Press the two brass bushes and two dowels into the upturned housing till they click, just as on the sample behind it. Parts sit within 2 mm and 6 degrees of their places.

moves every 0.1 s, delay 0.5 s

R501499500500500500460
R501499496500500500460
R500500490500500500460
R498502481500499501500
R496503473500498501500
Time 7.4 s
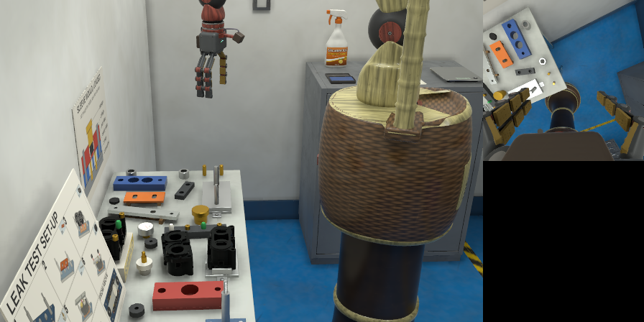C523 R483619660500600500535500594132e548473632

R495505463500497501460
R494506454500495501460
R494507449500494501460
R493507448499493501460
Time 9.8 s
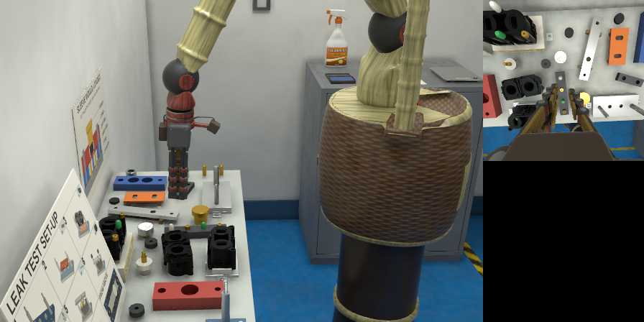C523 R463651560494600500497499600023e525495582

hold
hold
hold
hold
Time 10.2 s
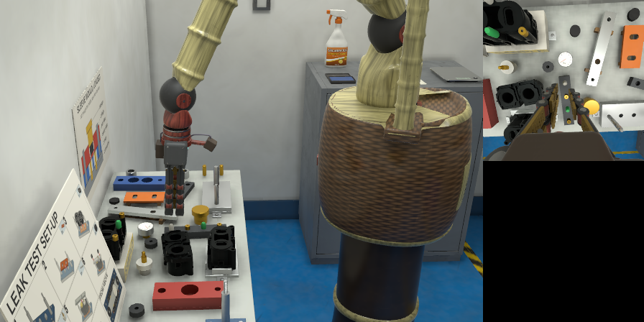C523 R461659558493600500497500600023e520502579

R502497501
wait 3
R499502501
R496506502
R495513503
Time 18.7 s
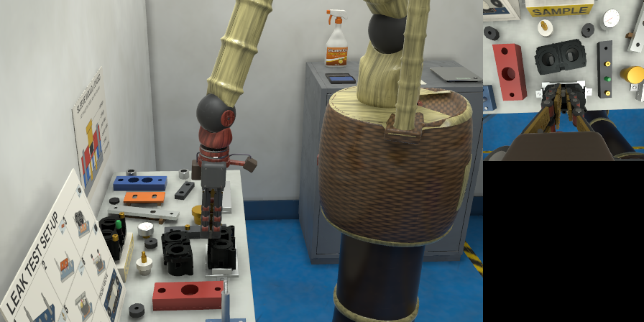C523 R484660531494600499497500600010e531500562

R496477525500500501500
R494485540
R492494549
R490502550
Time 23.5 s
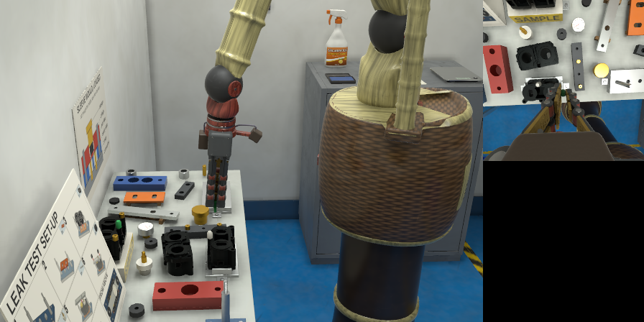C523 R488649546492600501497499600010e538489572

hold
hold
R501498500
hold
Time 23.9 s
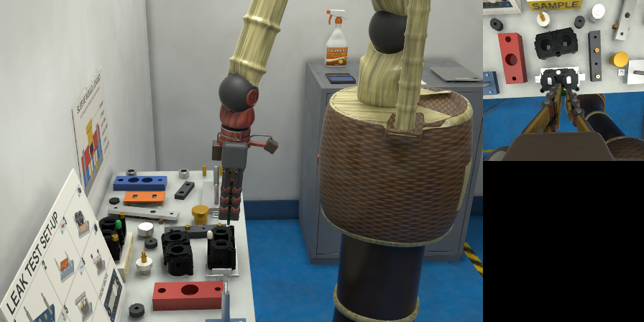C523 R495650533492600501497499600010e542490565

hold
hold
R502504502
R502509503
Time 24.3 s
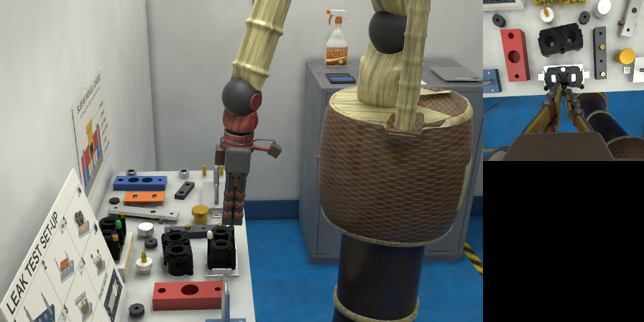C523 R496651531493600500497500600010e542491564

R502509503499499499500
R501507502
R501506501500500500500
R502505501
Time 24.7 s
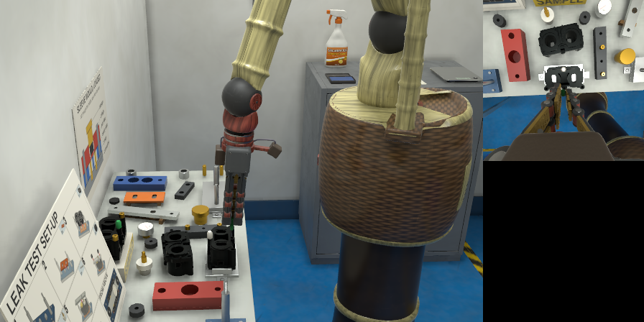C523 R496651531493600500497500600010e542491564

R502504501
R502503501
R501502500
hold
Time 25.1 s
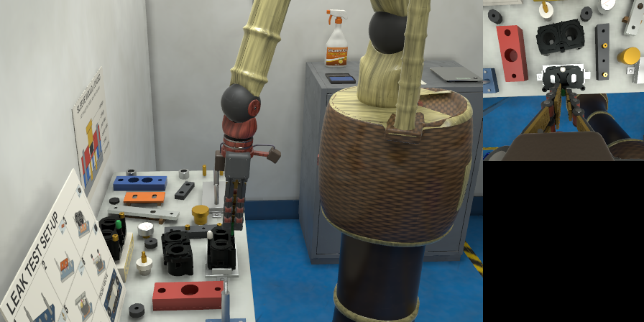C523 R496655532494600499496500600010e540494563

hold
hold
R501503501
R501506501
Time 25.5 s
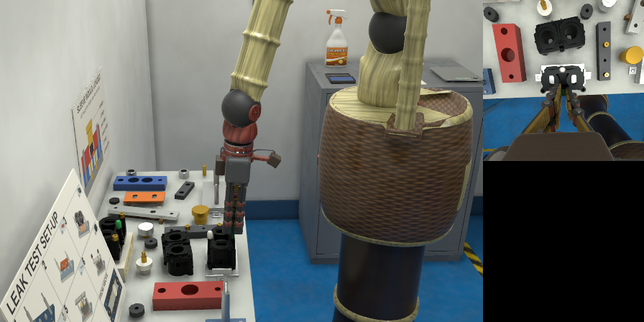C523 R497657532493600500497500600010e539496562

R501507500
R501509500
R501510501
R501510501
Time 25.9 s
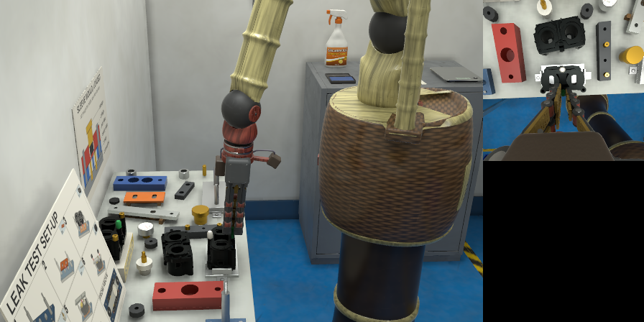C523 R497658532493600500497500600010e539496562

R501509501
hold
hold
R501504501
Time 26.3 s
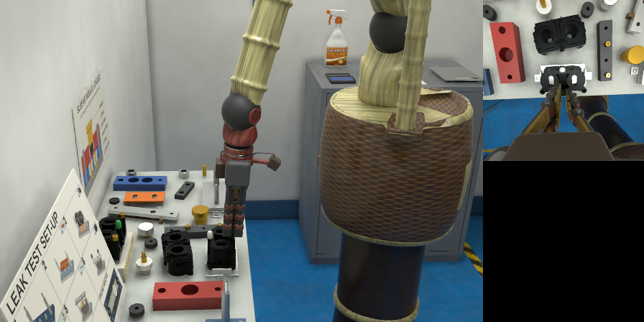C523 R497659532493600500497500600010e538498561

R501500501
R501498501
R501496501
hold
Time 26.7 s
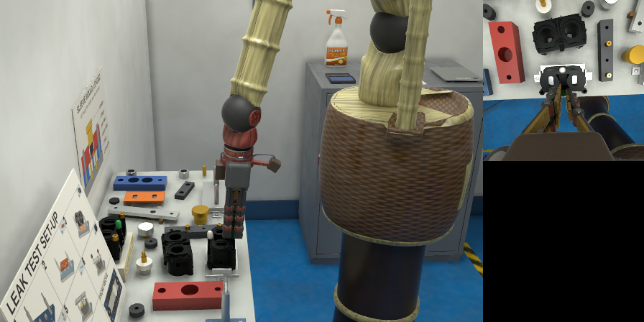C523 R496660532493600500497500600009e537498561

hold
R502497501500500501512
R502499500
R501499500500500500500
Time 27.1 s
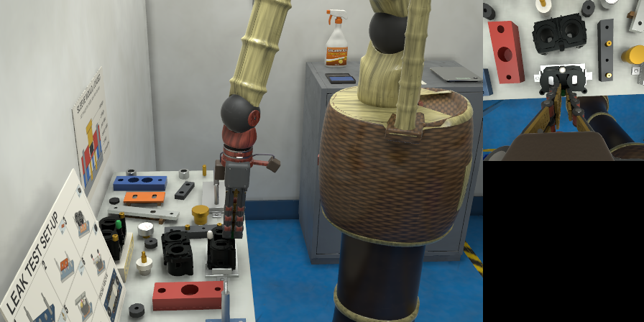C523 R496660532494600500497500600009e537498561

R501498500
R501493501
R501488502
R499480503
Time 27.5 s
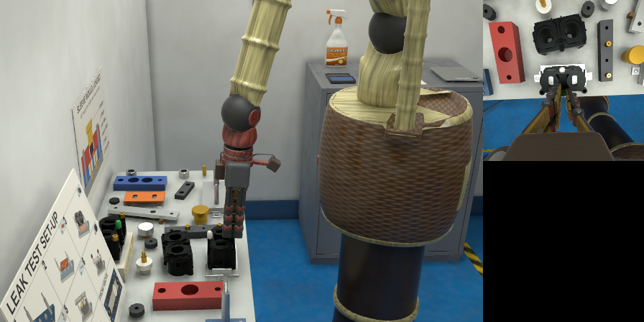C523 R496660532493600500497500600009e538497561

R495475508
R484477518
R474484528
R467492534
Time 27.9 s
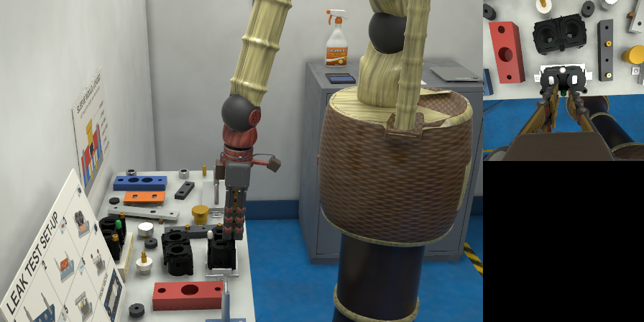C523 R496659532493600500497500600022e538497561

R464497535
R465503536
R468508535
R473516529
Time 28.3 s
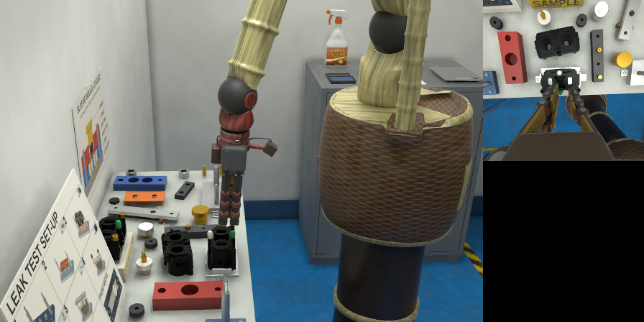C523 R493651535493600500497500600022e540491567

R480524523
R489527513
R496524505
R501517501
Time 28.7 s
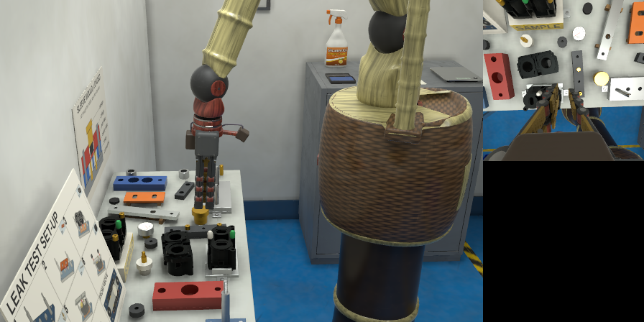C523 R478650550494600499496500600022e532492576

R503510500
hold
R502500501
hold
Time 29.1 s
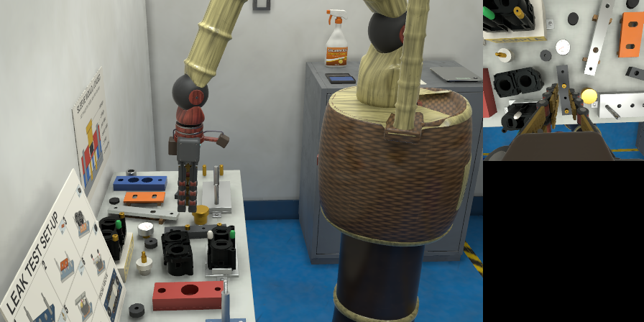C523 R469659560494600499497500600022e523500580

hold
R501504500
R501510500
R501513501
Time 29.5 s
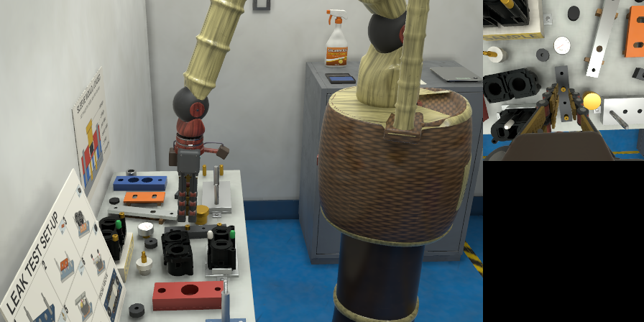C523 R469665560494600500497500600022e520504579

R501510501
R502507501
R502504500
hold
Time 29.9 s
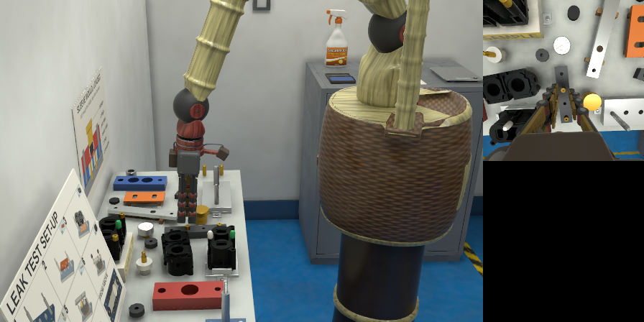C523 R469666560493600500497500600022e520505579

R501500501
hold
R501499501500500501478
hold
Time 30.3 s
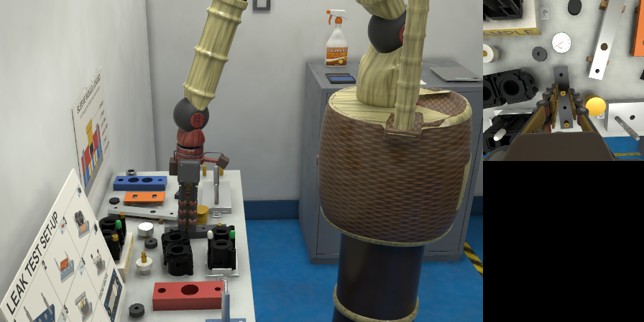C523 R468671560493600500497500600022e518509578

hold
hold
hold
hold
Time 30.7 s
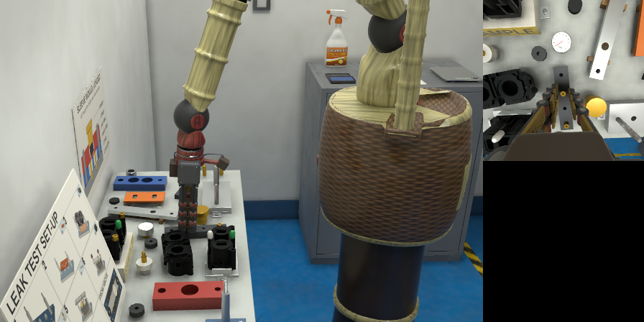C523 R468672560493600500497500600022e517510578

hold
hold
hold
hold
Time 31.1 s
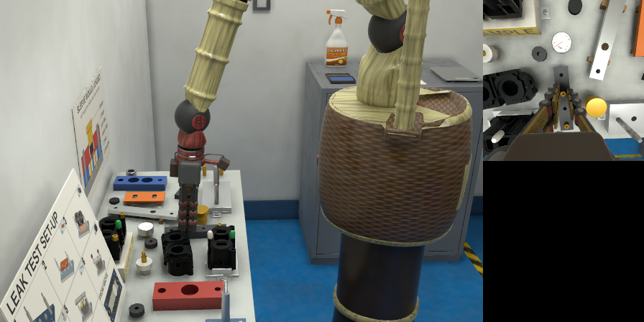C523 R468672560493600500497500600012e518510578

hold
hold
R501494500
R501488500
